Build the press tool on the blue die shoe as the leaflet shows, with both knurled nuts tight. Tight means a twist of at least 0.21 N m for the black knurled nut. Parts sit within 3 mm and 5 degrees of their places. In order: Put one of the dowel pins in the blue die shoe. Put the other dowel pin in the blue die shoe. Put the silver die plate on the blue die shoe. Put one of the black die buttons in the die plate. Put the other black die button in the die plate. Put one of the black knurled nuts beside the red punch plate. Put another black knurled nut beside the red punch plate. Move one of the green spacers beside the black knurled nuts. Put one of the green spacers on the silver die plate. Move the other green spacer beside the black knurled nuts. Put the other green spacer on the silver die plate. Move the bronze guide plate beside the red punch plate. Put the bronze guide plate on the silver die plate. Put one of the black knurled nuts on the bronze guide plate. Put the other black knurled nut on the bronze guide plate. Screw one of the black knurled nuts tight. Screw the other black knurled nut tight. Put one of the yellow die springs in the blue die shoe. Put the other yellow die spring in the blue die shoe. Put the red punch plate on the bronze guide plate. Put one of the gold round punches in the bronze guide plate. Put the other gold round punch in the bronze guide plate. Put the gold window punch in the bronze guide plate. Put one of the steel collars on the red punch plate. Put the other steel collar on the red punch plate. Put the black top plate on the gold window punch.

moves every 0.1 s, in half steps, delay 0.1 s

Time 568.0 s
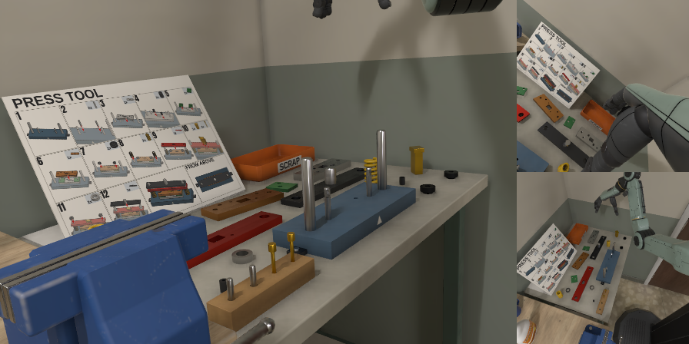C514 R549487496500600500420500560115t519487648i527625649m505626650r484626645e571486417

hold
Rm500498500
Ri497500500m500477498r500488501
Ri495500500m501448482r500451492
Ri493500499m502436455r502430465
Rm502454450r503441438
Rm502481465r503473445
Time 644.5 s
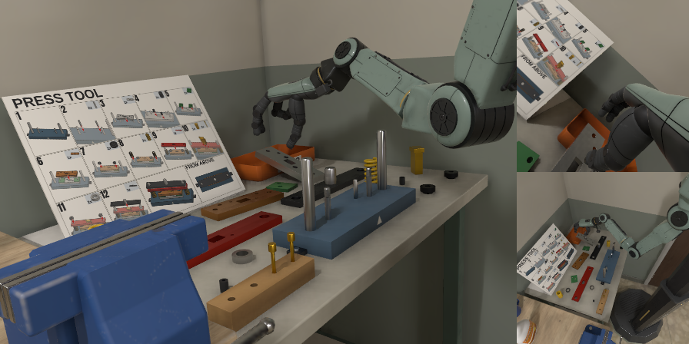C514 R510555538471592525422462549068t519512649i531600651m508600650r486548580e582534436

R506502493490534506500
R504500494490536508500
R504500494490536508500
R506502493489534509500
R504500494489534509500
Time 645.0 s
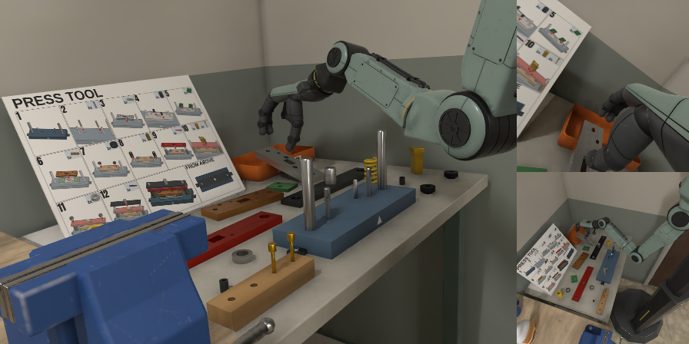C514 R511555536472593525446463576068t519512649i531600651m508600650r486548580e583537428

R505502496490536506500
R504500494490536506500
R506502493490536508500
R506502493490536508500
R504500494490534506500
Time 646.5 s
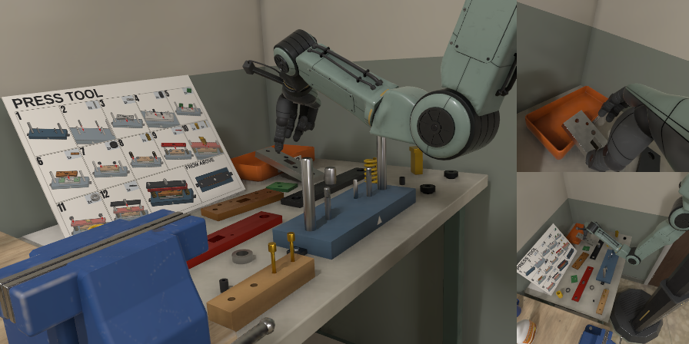C514 R516556531475594523545490589068t519512649i531600651m508600650r486548580e573536427

R504500494490534506500
R504500494490530506500
R505508496491524504500
R502518499494514502500
R502522499498508501500
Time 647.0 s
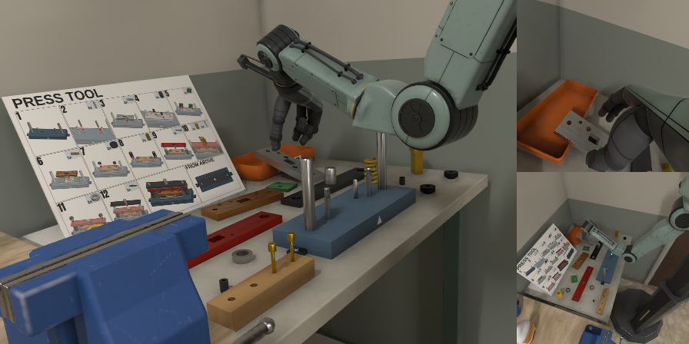C514 R517557530476595522568500573068t519512649i531600651m508600650r486548580e567533431

R500514500
R500506500
hold
hold
hold
R501518502499496498500
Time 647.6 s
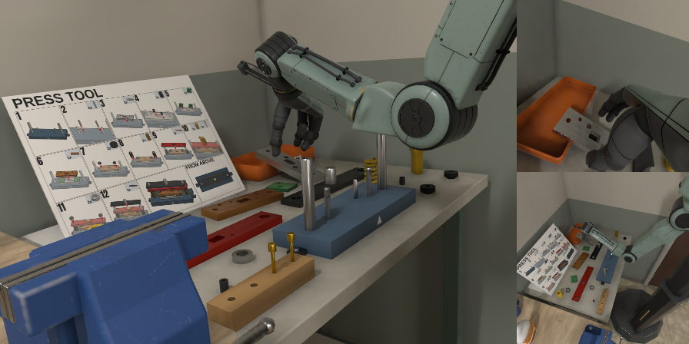C514 R517560530476595523570500571068t519512649i531600651m508600650r486548580e567533431

R500538504500492496500
R497548508501494497500
R495546509500496500500
R492538507500498500500
R494530507
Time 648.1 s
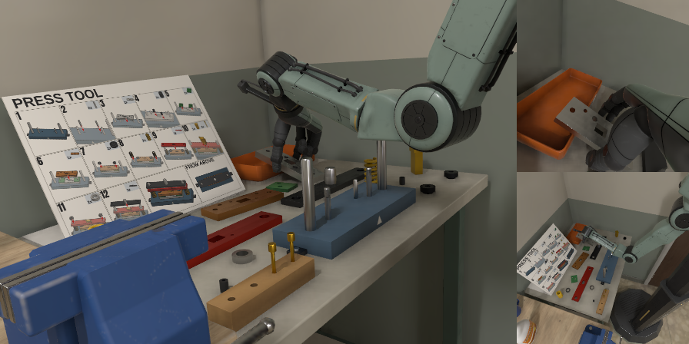C514 R516571532477595521567499575068t519512649i531600651m508600650r486548580e568533431

R494522507
R497518503
hold
hold
R500500500
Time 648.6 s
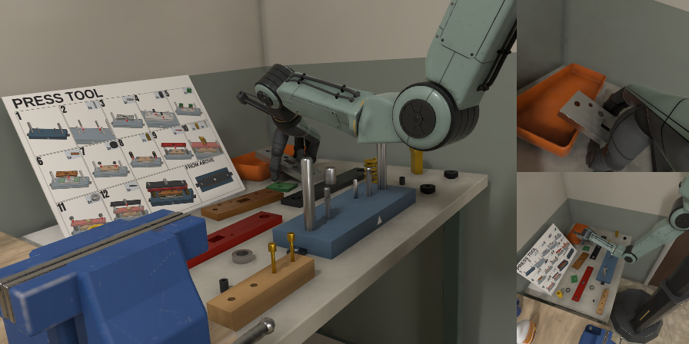C514 R515575533477595522567499575068t519512649i531600651m508600650r486548580e567533431

Rt500503500i499498500m500496500
Rt500505500i499496500m500495500
Rm500495500
Rt500504500i500496500m500494500
Rt500504500i500495500m500494500
Rt500504500i500494500m500494500
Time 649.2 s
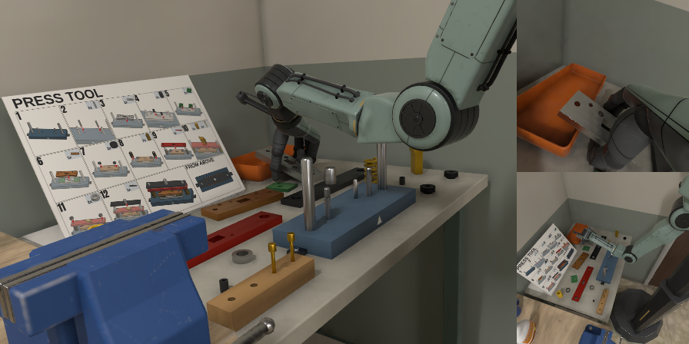C514 R515575533477595522567499575059t519517649i530596651m508594650r486548580e567533431

Rt500504500i500493500m500494500
Rt500504500i500498499m500494500
Rt500504500m500494500
Rt500504500m500499500
Rt500505500
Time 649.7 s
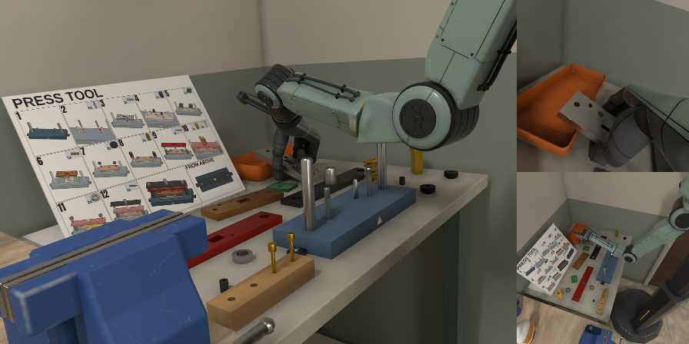C514 R515575533477595521567499575046t520523649i530591650m508585650r486548580e567533431

Rt500505500
Rt500502499i500498500m500496499
Rt500505499i500496500m500493499r500500497
Rt500507498i500495499m499492498r500500496
Rm499494498
Rt501508499i500496500r500500497
Rt501512498i499494499m500493498r500500497
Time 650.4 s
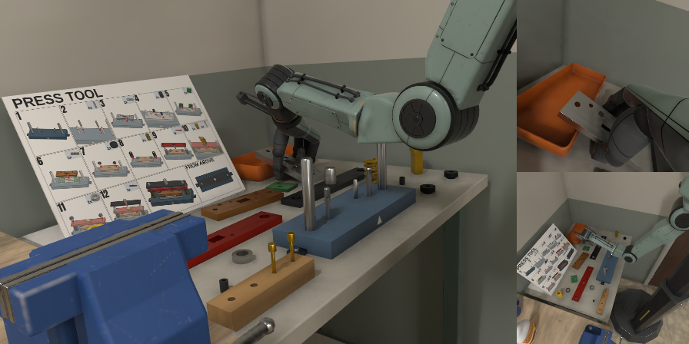C514 R515576533477595521567499575040t519526648i531589649m508583650r486548576e567533431

Rt502514497i499493499r500500497
Rt502514497i499493499m500493498r500501497
Rr500501497
Ri500493499r500501497
hold
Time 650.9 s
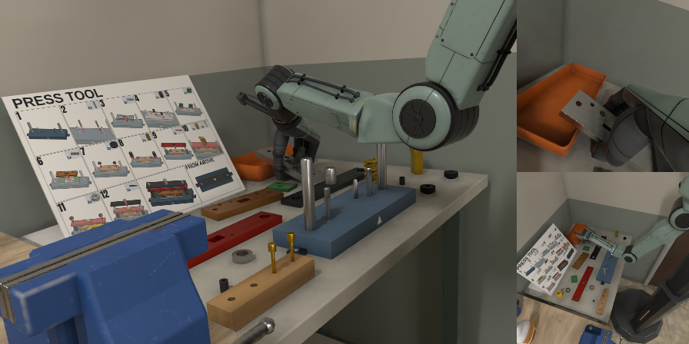C514 R515576533477595521567499575037t519529648i530588650m508581649r486549571e567533431

Rr500501498
hold
hold
R500494500m500495499r500501499
R500492500
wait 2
Rt502516497i499491499m499494499
Rt503517497
Rt503519496i499490498m499493498
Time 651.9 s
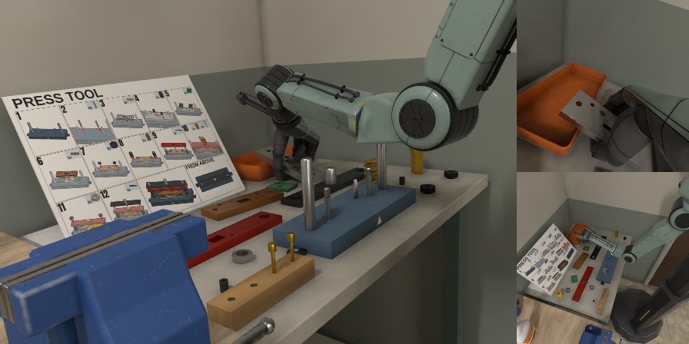C514 R515576533477595521567499575036t519529648i530588649m508580649r486551568e567533431

hold
R501494497
hold
hold
R501488497
R501484497
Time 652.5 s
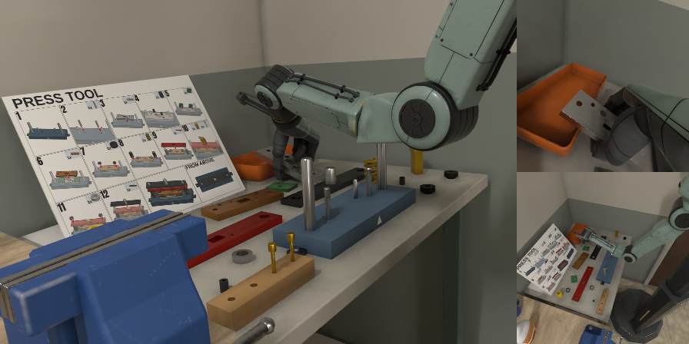C514 R515576533477595521567499575034t519529648i530587649m508579649r486551568e567533431

R500480500
R502478499
R502474499
R501472497
R501462497
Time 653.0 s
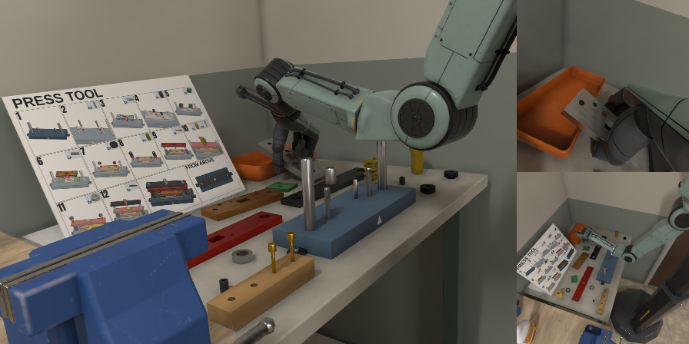C514 R515571533477595522567499575034t519529648i530586649m508579649r486551568e567533431

R501462497
R502474499
R503488497
hold
Rt500512497i500493499m500493499
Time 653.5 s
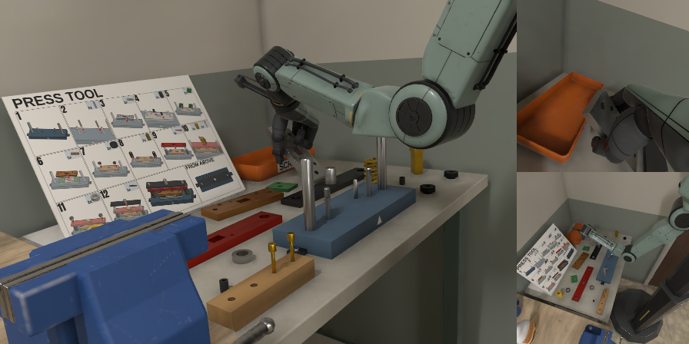C514 R515567533477595522567499575022t521537647i530582648m507576648r486551568e567532432

R500498500
R498500501498500496500
R497500503495500493500
R497502503494500492500
R497502503494500492500
